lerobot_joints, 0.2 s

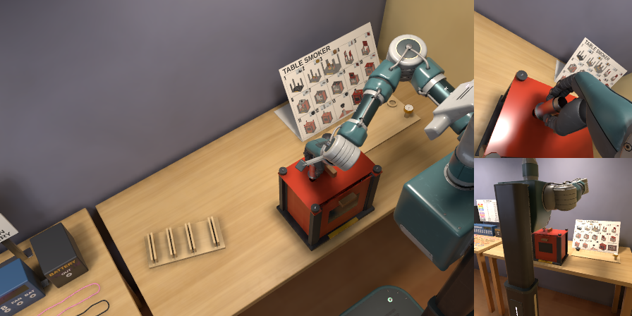R joints 101 4 -100 118 66 -99 128, 400 117 290, 0 1 -100, 97 -24 0, 20, tips 15 30 124, 24 65 125, 6 64 125, -10 43 56, -21 38 54. Torso joints 797. Base. Camera -213 666 1477, 53 -26 -81, -54 -84 -9
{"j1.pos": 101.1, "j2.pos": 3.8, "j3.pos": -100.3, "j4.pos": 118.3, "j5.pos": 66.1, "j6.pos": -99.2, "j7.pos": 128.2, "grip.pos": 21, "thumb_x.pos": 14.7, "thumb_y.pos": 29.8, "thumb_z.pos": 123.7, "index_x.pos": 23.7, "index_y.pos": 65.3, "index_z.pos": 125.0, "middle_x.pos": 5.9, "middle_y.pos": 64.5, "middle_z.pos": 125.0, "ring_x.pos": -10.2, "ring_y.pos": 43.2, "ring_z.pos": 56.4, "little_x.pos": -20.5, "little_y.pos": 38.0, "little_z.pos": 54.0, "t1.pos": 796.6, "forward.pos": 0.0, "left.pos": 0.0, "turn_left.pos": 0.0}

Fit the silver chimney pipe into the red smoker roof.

{"j1.pos": 100.6, "j2.pos": 2.7, "j3.pos": -101.0, "j4.pos": 118.1, "j5.pos": 65.1, "j6.pos": -99.5, "j7.pos": 129.2, "grip.pos": 5, "thumb_x.pos": 16.7, "thumb_y.pos": 52.7, "thumb_z.pos": 115.6, "index_x.pos": 22.0, "index_y.pos": 52.2, "index_z.pos": 120.9, "middle_x.pos": 5.7, "middle_y.pos": 53.4, "middle_z.pos": 120.8, "ring_x.pos": -10.6, "ring_y.pos": 43.1, "ring_z.pos": 55.5, "little_x.pos": -19.9, "little_y.pos": 38.5, "little_z.pos": 53.6, "t1.pos": 796.6, "forward.pos": 0.0, "left.pos": 0.1, "turn_left.pos": 0.0}
